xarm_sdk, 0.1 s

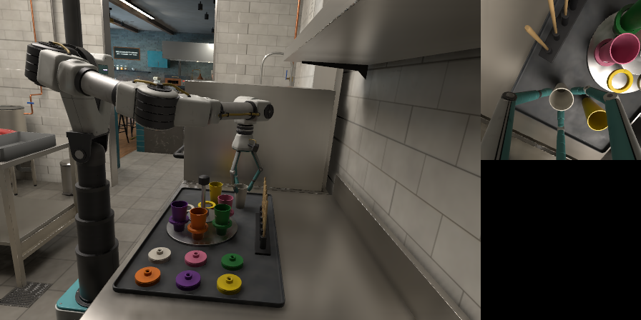R 591 -31 84, 0 0 -100, -100 -3 0, 44, tips 0 -27 200, 26 15 200, -24 14 200. Base. Camera 639 -1026 462, -6 96 -26, 100 8 6
arm.set_servo_cartesian([590.8, -30.9, 83.7, -179.8, 0.2, -88.6])
arm.set_gripper_position(214)
arm.move_thumb(0.0, -27.5, 199.9)
arm.move_index(26.0, 14.9, 199.7)
arm.move_middle(-24.1, 13.9, 200.1)
base.move(0.0, 0.0, 0.0)

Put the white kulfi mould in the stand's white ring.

arm.set_servo_cartesian([590.9, -31.1, 83.6, -179.7, 0.2, -88.6])
arm.set_gripper_position(138)
arm.move_thumb(0.0, -21.6, 198.0)
arm.move_index(19.1, 10.9, 197.7)
arm.move_middle(-16.4, 8.9, 197.3)
